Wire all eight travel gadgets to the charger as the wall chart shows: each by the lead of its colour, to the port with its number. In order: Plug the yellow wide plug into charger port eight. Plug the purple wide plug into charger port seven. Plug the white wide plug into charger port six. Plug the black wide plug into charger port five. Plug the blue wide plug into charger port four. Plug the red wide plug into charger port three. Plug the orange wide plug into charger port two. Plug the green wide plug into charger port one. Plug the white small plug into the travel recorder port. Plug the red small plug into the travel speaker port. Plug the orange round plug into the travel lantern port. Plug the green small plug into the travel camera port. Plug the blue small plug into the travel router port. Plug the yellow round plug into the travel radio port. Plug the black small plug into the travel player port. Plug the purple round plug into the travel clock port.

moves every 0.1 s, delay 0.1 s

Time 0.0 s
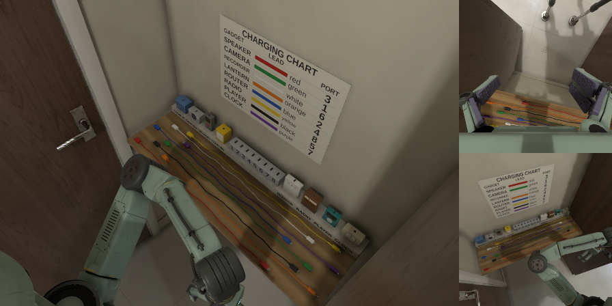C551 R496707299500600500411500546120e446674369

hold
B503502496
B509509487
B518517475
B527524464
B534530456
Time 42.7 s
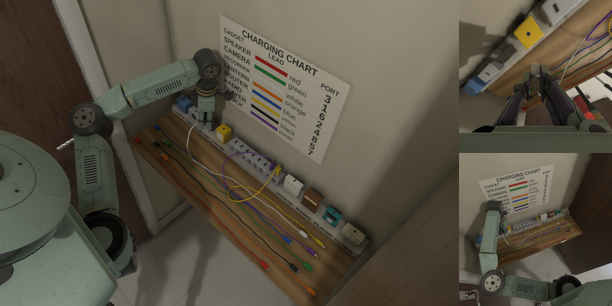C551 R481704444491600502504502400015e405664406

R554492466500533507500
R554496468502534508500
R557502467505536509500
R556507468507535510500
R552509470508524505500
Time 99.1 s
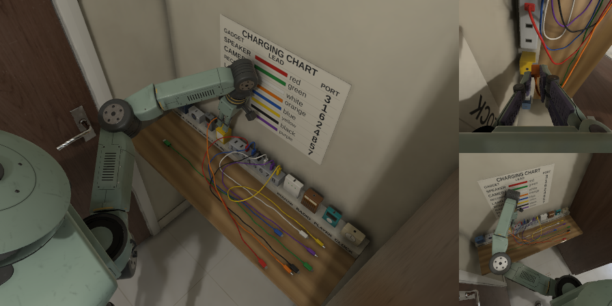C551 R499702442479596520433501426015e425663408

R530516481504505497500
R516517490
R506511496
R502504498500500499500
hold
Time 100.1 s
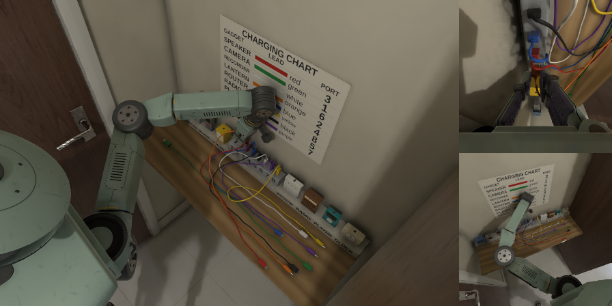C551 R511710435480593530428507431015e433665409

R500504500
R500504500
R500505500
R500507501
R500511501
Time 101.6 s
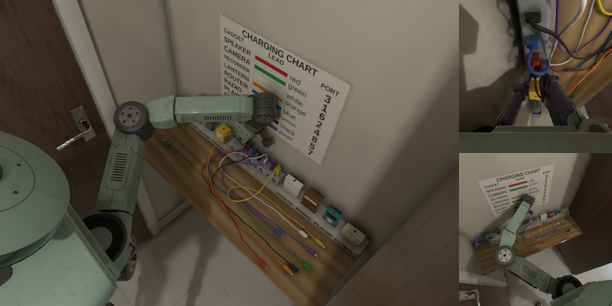C551 R511714435479593532428507431015e434666409

hold
hold
R499502501500500500510
R499502501500500500509
hold
hold
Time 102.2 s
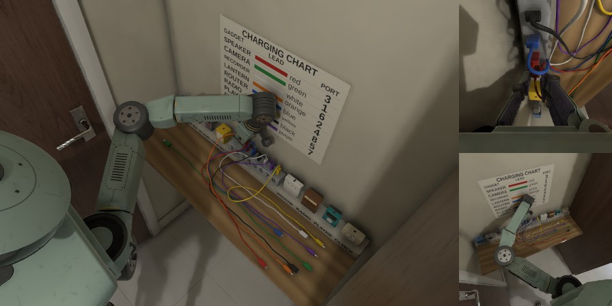C551 R511714435479593531428507431020e434666409

R501494497
R502482493500499500500
R500471489497494495500
R494465488493486487500e483495499
R485465490491479481500
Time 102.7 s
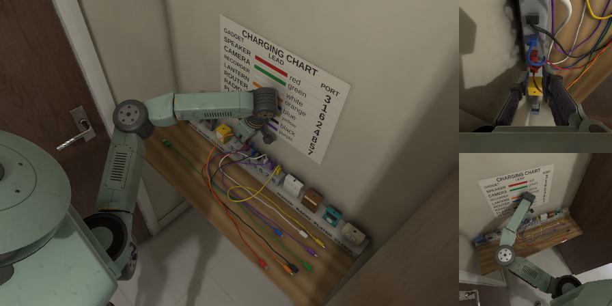C551 R511707432481594529430508429024e433663408

R479469493489473478500
R475477496490468479500
R472485500492463484500
R469493504493461489500
R468498506495460493500
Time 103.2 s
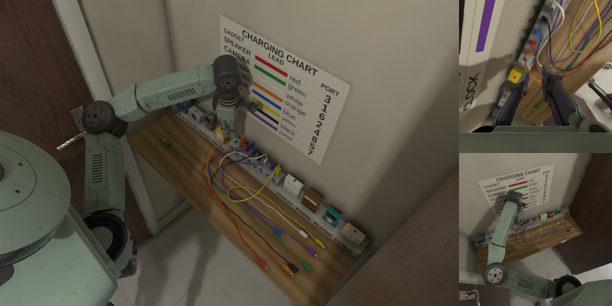C551 R500692429507599511482512402024e412664407

R468501506496459496500
R468501506495459497500
R468502507495459497500
R468502507496459497500
R469502507496460497500
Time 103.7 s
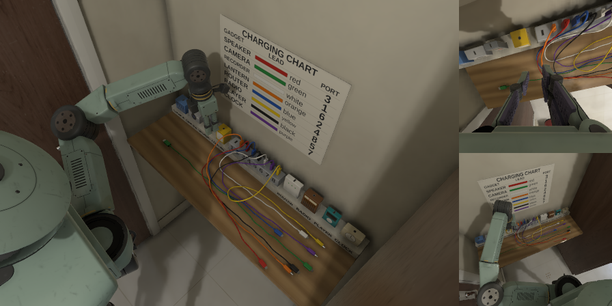C551 R482692432510599509557502418024e395661401

R468505509496459498500
R467508511496458499497
R468511512496459499500e482505492
R470515513495460499500e484515498
R470519516495459500500e487510497
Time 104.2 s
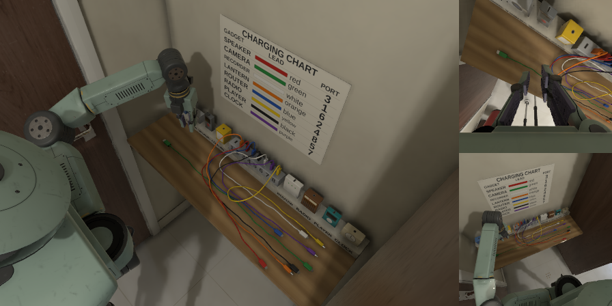C551 R464696437507599508598495481021e382660393

R470521517495459502500e490502494
R471523516495459502500e491500494
R473531515496462502500e491505496
R477542513497468501500
R485543509498479501500
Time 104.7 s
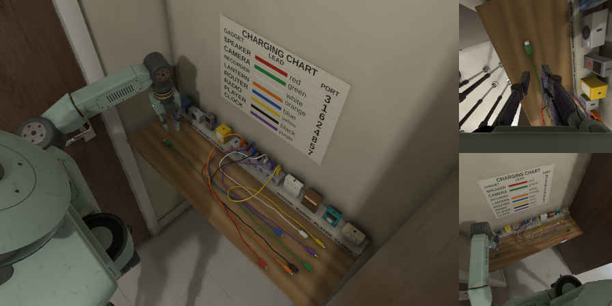C551 R448709445501600502583498555021e376664391

R493536504499490501500
R499522501500497500500
hold
R500501500
hold
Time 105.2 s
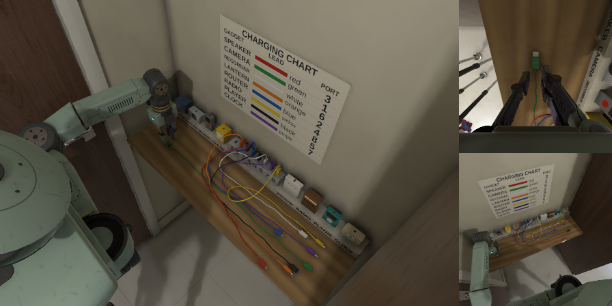C551 R444725448500600499570500571021e373669391

hold
R500508500
R500516500
R500518500
R500516500501501500500
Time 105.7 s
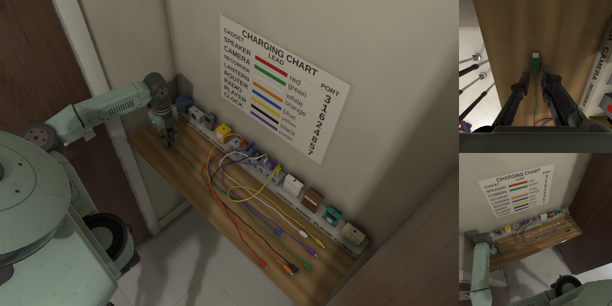C551 R444729448500600500570500571021e373671392

R500513499
R500511499
R500506500
R500502500500500500492
hold
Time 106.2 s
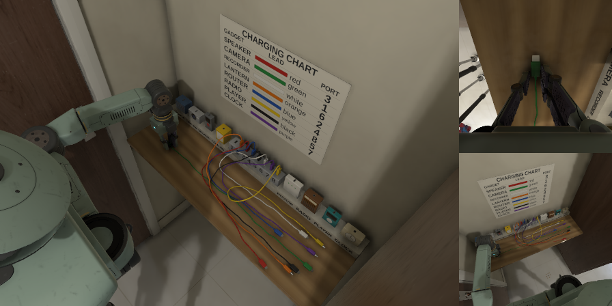C551 R444735448500600501571499570021e372674392

hold
hold
R500500500500500500495
hold
R501498500
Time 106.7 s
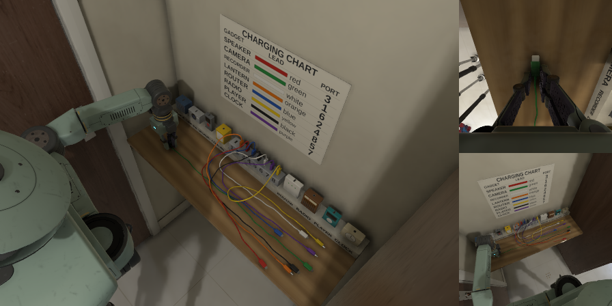C551 R444735447500600501571500570015e372674392

R502490500500502500500
R504482500499507500500
R509486498499518501500
R514494497498530501500
R516499498497536500500
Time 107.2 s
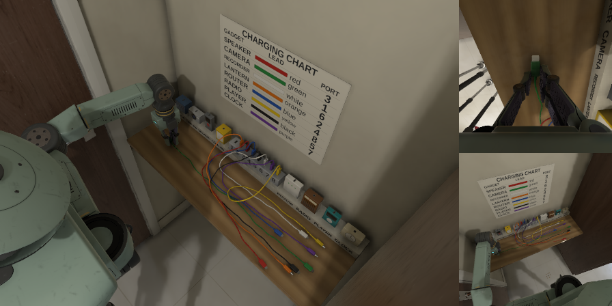C551 R447729447500600500583501555015e374672393

R515499499497538500500
R514499501498538500500
R514499503498538500500
R514499505498538500500
R515499506498538500500
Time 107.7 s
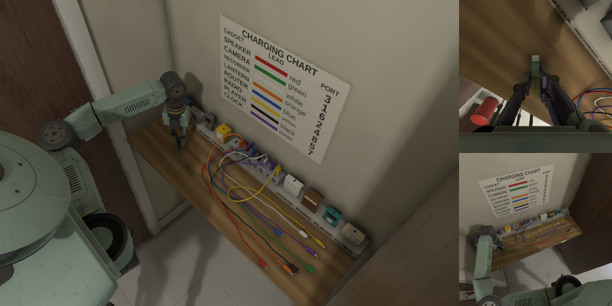C551 R455728448497600495599502486015e381675399

R516499508498538500500
R516500509498535500500
R515504509499526500500
R512508508499517500500
R507506505500508500500
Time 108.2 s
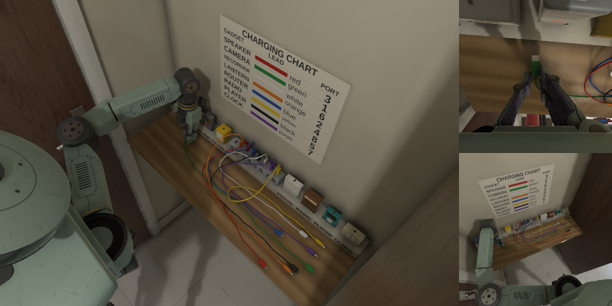C551 R463729452494600494573500432015e391678405

hold
hold
hold
R503502503
R507503506499499500500
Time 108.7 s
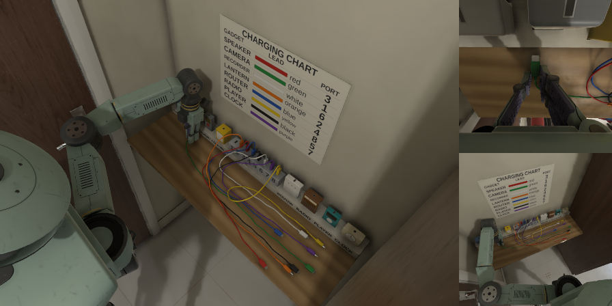C551 R464730453494600495571501429015e393679406

R507503506
R505501505500500500500
R503498503
R502496502
R502494502501500499500
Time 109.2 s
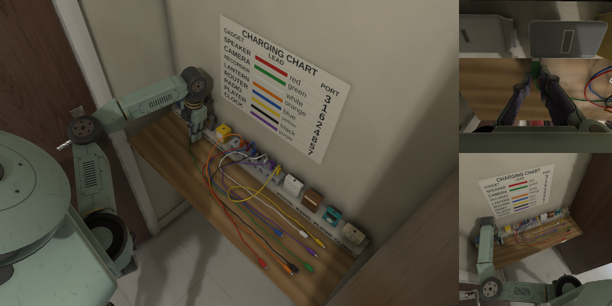C551 R467731456493600493571500430015e397679408

R502492502
R503490503502500498500
R504490504503500497500
R505489505505500495500
R506489505506500494500
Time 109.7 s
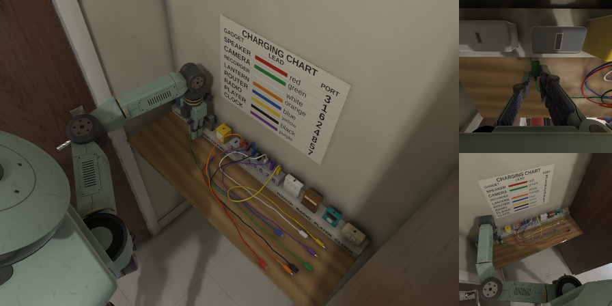C551 R467727456495600495571500429016e397678408

R507491506506500494500
R506493506506500494500
R505496505
R501496501502500498490
R496489495501501499500e493499497
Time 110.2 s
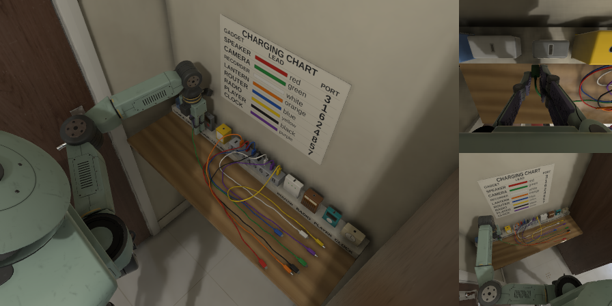C551 R470723459503600504571500429015e394677406

R492479490499505501500
R493469488497517504500
R498464490496528507500
R505470495497536508500
R510479500498540507500e524479501
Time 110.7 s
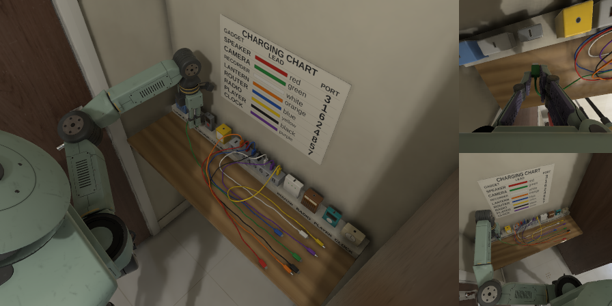C551 R468709454498600500545501411015e395672405

R513482504499542506500e524479500
R515483505500542506500
R523487500501542508500
R531493493503541510500
R542501483506540511500
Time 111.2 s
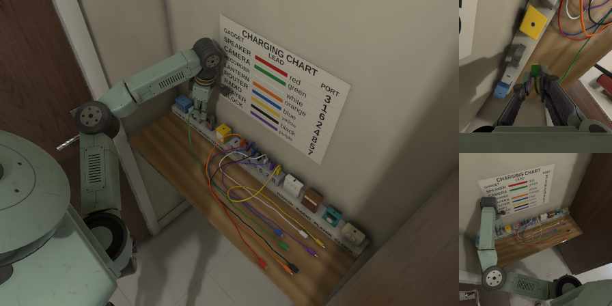C551 R477700455486599506468501405015e409663407

R549508475507536510500
R551512471507524505500
R547514472506512499500
R532516480504505497500
R516516489
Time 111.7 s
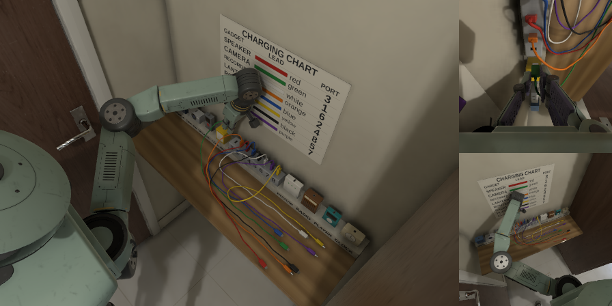C551 R503705441482595526428505431015e426662408

R507511496
R502505499
hold
hold
R500502500503500502500
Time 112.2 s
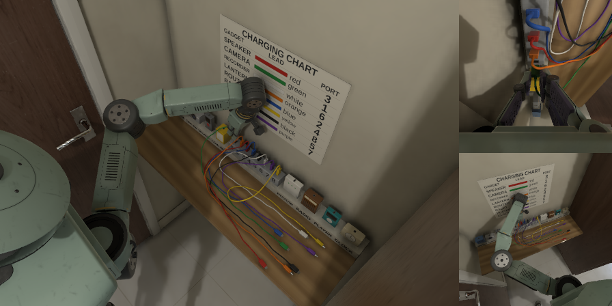C551 R505709440483595527428507431015e428663408

R501504499506500504500
R501505499
R500505500
R500504501
R500504500
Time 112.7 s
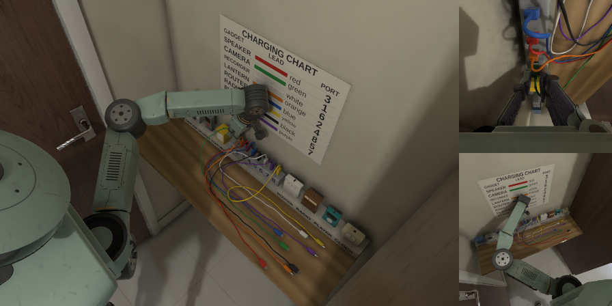C551 R506711440480593531428507431015e429663408

R501505500500500501500
R501506500
R500509501
R500512501
R499513502
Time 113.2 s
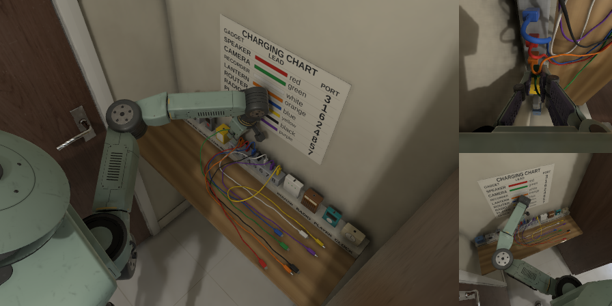C551 R506713440479592532428507431015e429664409

R499514503
R499516502
R500516501
hold
R499515502
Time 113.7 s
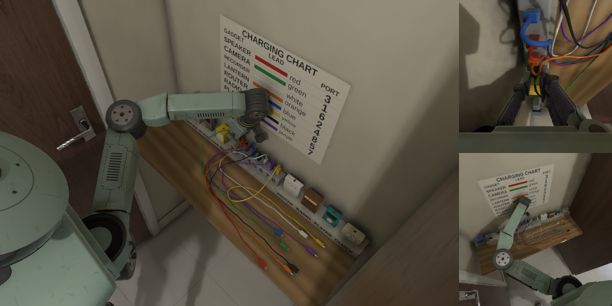C551 R506714440479592533428508431015e429664409

R499509501
R499503501
R499502500
hold
hold
R499502500500499500510
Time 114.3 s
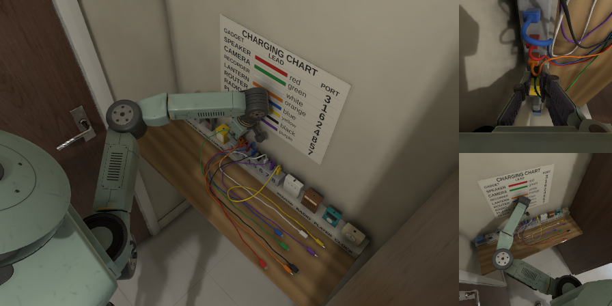C551 R506714440479593532428507431015e429664409

R499502500500499500509
hold
hold
R501493497
R503483493
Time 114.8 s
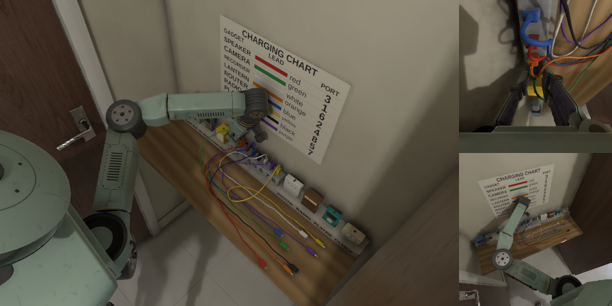C551 R506715440479593532428507431024e429664409

R502471487498501497500
R498463480496501493500
R493459475494502488500
R489457471491503483500e463498497
R490459464490502482500
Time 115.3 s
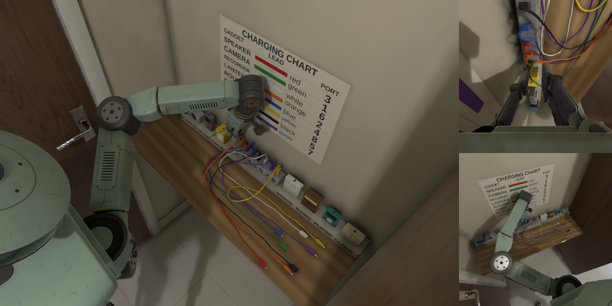C551 R505698431490596527428512432024e423658406

R496466455491502484500
R507478448493501489500
R516491445
R522500446
R525504447498500501500
